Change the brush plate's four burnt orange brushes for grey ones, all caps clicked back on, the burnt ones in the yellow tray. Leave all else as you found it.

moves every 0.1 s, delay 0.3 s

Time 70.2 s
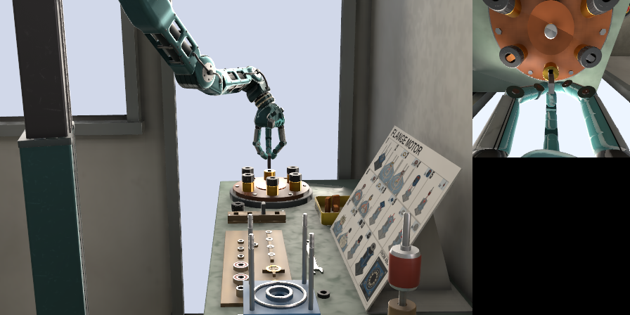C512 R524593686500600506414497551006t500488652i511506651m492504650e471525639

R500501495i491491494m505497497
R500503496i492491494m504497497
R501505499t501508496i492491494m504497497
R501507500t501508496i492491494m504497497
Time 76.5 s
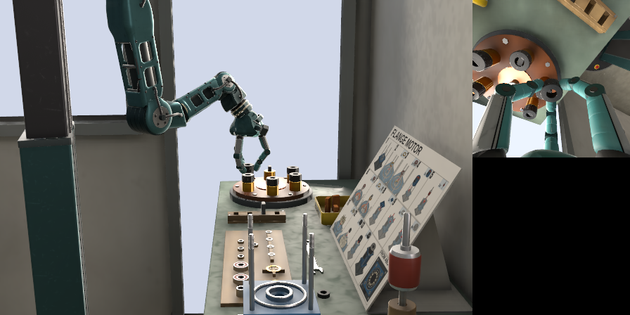C512 R507592649500600500400500502029t500477651i521512652m481511651e445548599

R523507549
R521509545
R516508534
R510506522
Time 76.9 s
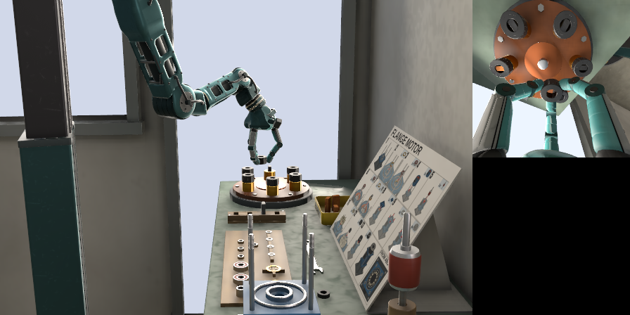C512 R518593671499600499400499502029t500477651i520512652m481511651e459541618

R505503510
hold
hold
hold
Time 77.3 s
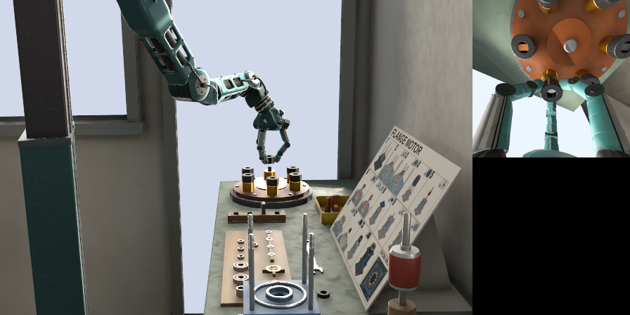C512 R524596684499600499400499502029t500477651i520512652m481511651e467532631

hold
R500507501
R500513501
R500514501
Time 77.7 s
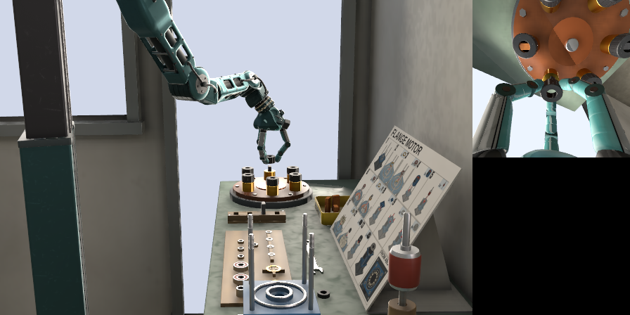C512 R524596684500600500400500502029t500477651i520512652m481511651e468532632

R500513500
R500511500i466481476m531484479
R500509500i466481476m531484479
R500508500i466481476m531484479
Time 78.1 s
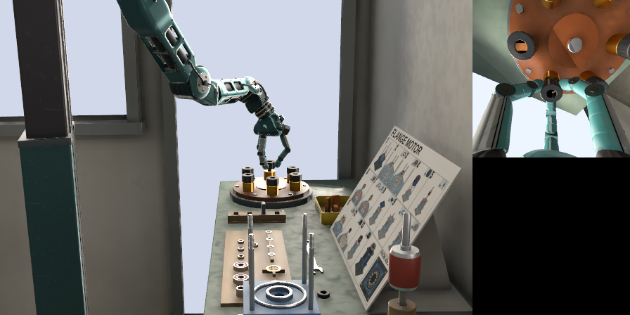C512 R524601685500600500400500502029t500477651i520512652m481511651e468531633

R500509499500500500500i467481477m531484480
Rm531484480
Rm531484480
R500504500m531484480
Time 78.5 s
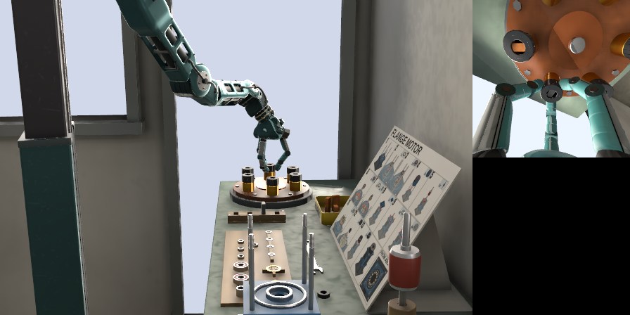C512 R524603685500600500400500502029t500477651i520512651m481511651e469530634

R500501499m531484480
R500499500m531484480
R500497500m531484479
Ri466481476m531484479
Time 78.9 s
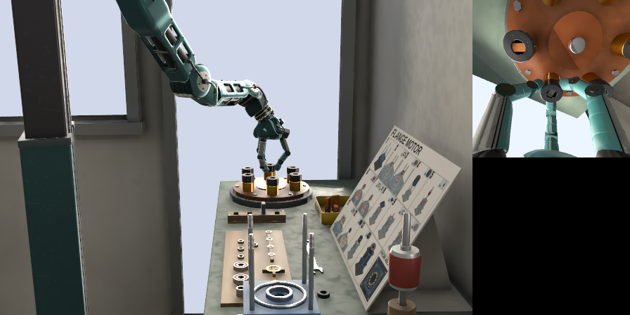C512 R524603685500600500400500502029t500477651i520512651m481511651e469530633

R500497500t500523488i469483479m529486482
Rt500526486i466481476m531484479
Ri466481476m532484479
Rt500520491i473485484m525488486
R500498500t500507497i490495496m509496496
R500499500t500499500i501500500m499500500
R500500500t500499500
Rt500499500i501501500m499501500
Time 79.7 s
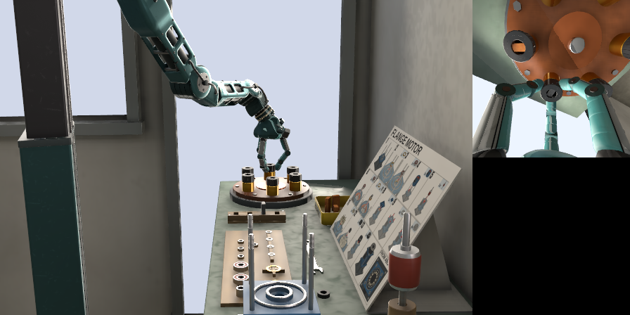C512 R524603685500600500400500502030t500477651i521512652m481511651e468531633

R500496499t500498500i501501500m499501500
R500490499t500496499i503502499m497502499
R500485500
R501483499t500499500m497501500
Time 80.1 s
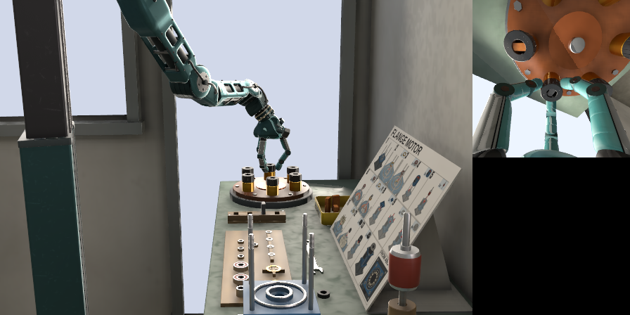C512 R524602685500600500400500501035t500474652i523513652m479512652e468531633

R508484495t500499501i502501501m497502501
R517486489t500499501
R528492483t500498501m498501501
R535499479
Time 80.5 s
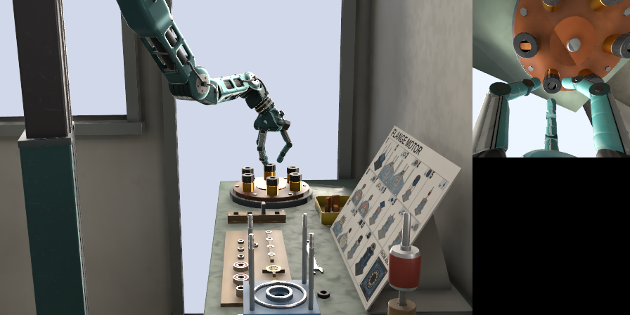C512 R525596684500600500400500501041t500471651i526515651m476514651e468532632

R532507481m499501500
R523513486t500499500m499501500
R511517493500499499500
R503518498t500503500i498499500m502499500
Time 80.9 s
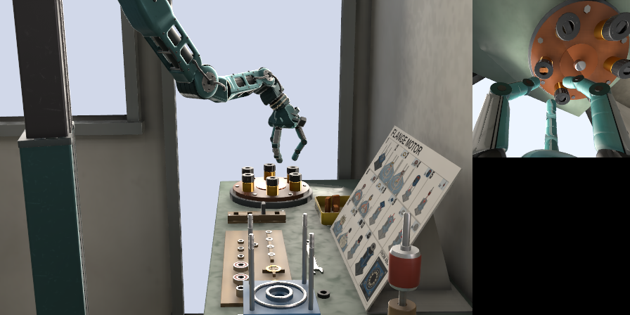C512 R537593677500600500400500502045t500470652i527515652m474515652e473530630

R500515500t500509500i493496500m507496500
R500509501t500512500i490494500m510494500
R500505501t500512500i489494500m510494500
Rt500504498i494497497m505497498
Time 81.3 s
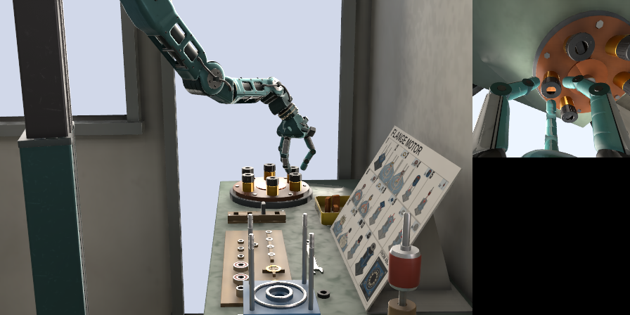C512 R541601674500600500400500501043t500471652i526515652m474515652e477528629

Rt500514492i480489488m518490489
R499503500t500524485i469482478m530483479
Rt500528484i466481476m533481477
R499498500
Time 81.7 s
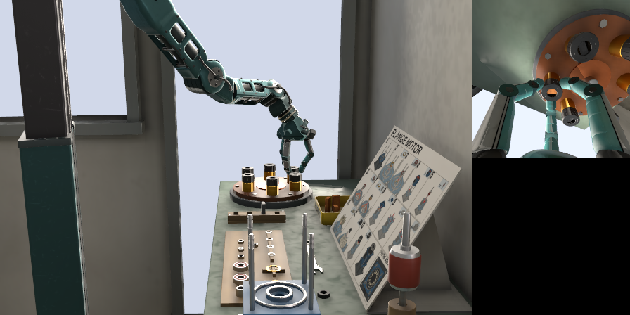C512 R542602674501600500400501501032t500477653i521512653m479512653e478527630

R499496500t500526486m532482478
R499493500
R499492500
R500487500
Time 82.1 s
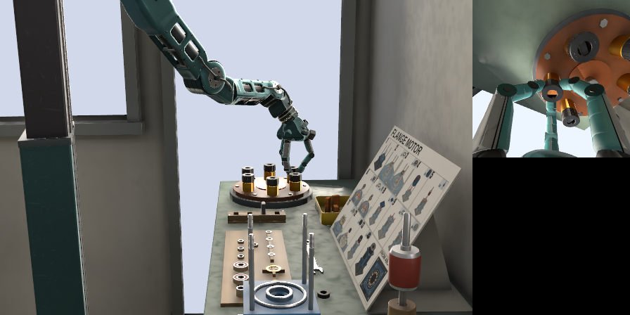C512 R542602674501600500400501501029t500479651i521512652m480512652e478528630

R499483498t500524487i468481478m531482479
R491484490t500523488i469482479m530483480
R481486480t500522488i470483480m529484481
R471491471t500522489i470483481m528484482
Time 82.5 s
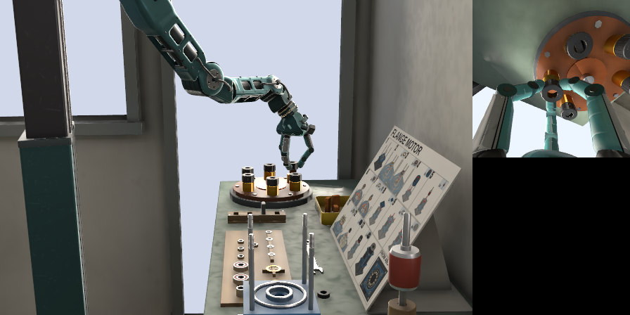C512 R541597674501600500400501501029t500479651i521512652m480512651e477529629

R466494466i471483481
R464499463t500521489m528485482
R464502463
R464506463
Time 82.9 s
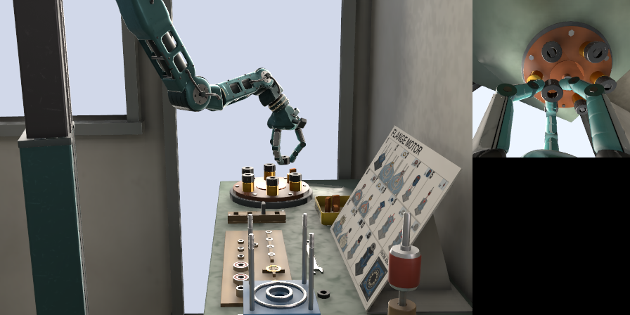C512 R532592665501600500400501501029t500479651i521512652m480512652e468537621

R464509464
R465513464
R467517466
R470525469t500521490i471484482m528485483
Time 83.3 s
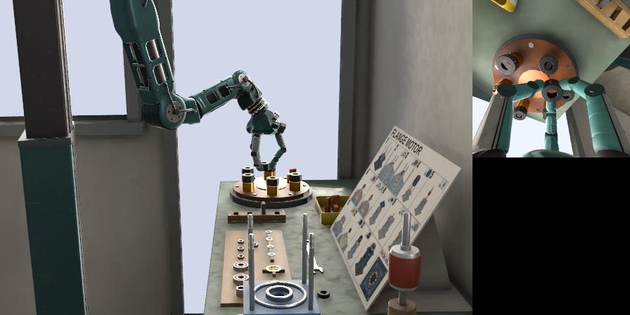C512 R516593649501600500400501501029t500479651i521512652m480512652e453546606

R474532473
R482536481
R490535489i471484482m527485483
R495528496
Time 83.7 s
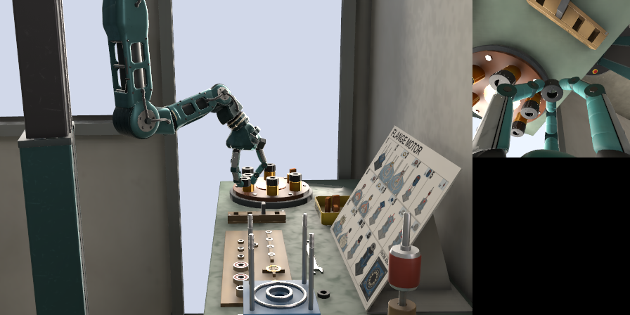C512 R502602635501600500400501501029t500479651i521512652m480512652e438549592

R499518499t500516493i478488488m521489489
R500510500t500505498i492496497m508496497
R500505500t500499500i501500500m499500500
R500503500t500499500
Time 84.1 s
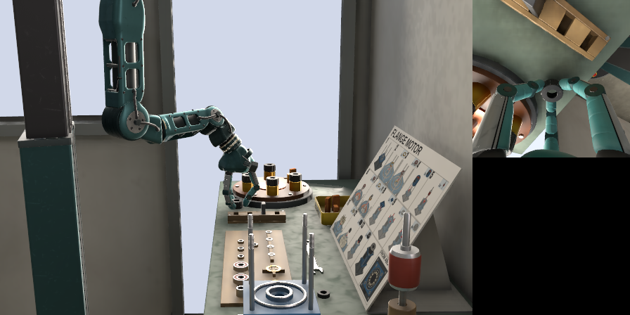C512 R498615631500600500400500501029t500478652i521512652m480512652e433548586

Rt500499500i501501500m499501500
R500502500t500498500i502501500m498501500
Rt500494500i505503500m495503500
R500501500t500493500i506503501m494503501
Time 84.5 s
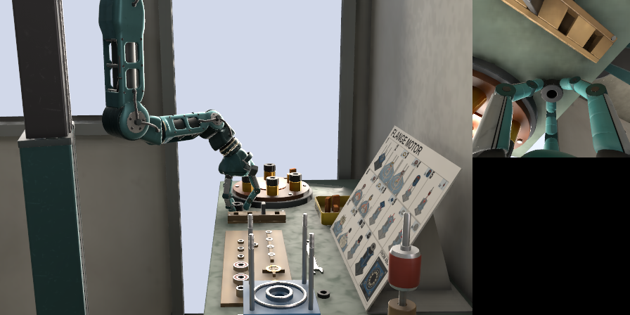C512 R498617631501600500400501501033t500476652i522513652m478513652e433548587

R500497500t500492500i506504501m493504501
R499491500i506503501
R500485500t500499500i502501500m498501500
R501480500t500502501i498499500m502499500
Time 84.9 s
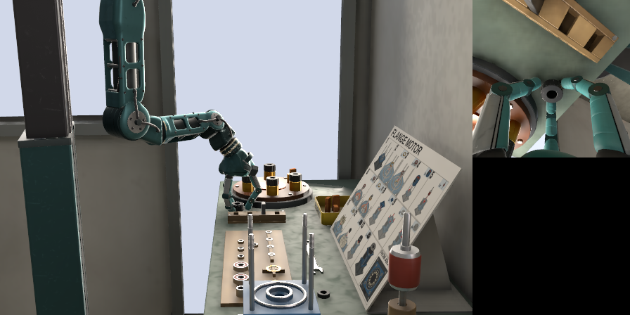C512 R498617631501600500400501501043t500470652i525515652m475515652e433548587

R504472503500498500500t500508501i492495500m508495500
R508464509500495501500t500511500i490494500m510494500
R517464518500492501500t500503500i498499500m502499500
R526469526500490500500t500506498i493496497m507496497
